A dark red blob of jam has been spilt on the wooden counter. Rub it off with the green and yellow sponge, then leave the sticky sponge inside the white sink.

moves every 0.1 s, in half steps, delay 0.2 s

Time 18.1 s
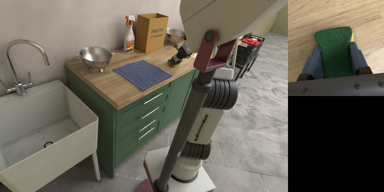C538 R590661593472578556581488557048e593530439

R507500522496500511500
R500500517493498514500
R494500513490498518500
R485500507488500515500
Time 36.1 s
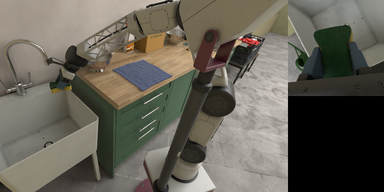C538 R396646437448581473454500589048e547526401

R432584464500486500500
R437588468500488500500
R442594473500490500500
R446600479500492500500
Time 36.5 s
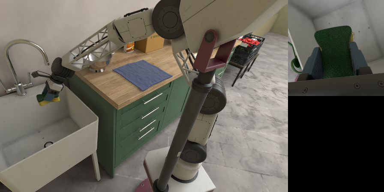C538 R380662427451581467444500583048e528534404

R452602485500494500500
R457602489500496500500
R461606491500496500500
R464608494
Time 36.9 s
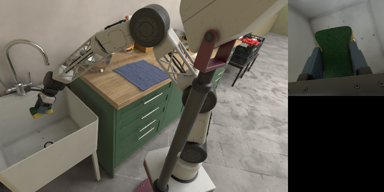C538 R370680423454581464439500579048e509544407

R468610500
R472610503502500501500
R475610504
R475612504
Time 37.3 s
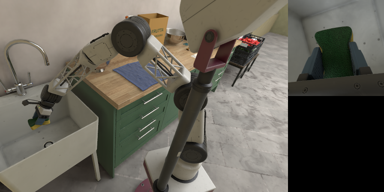C538 R361706421455581463437500578048e493557410

R477612505500500500500
R477610505
R477610505
R480610504
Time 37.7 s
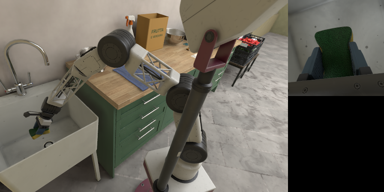C538 R356730422455581463437500577048e479573413

R482600504
R484588503
R486570504
R490554503
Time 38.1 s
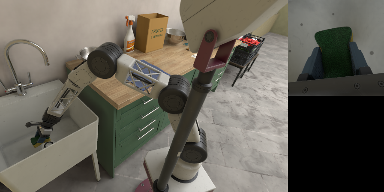C538 R351752423455582463437500577048e468589416

R493538502
R496526501
hold
hold
